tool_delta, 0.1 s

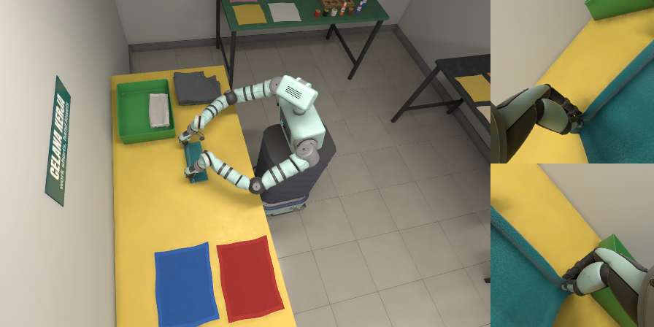R -229 1486 961, 0 100 0, -97 0 -25, 0, tips 12 29 105, 18 42 105, 3 43 107. L -175 1486 751, 1 100 1, 97 -1 24, 0, tips 12 -29 104, 18 -41 105, 4 -40 105. Base. Camera 1532, 8 87 49, 100 -9 0

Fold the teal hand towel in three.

R500505516500500500499t508545470i495469479m502482489 L499495516500500500500t507457472i495529480m501514491 B500500500
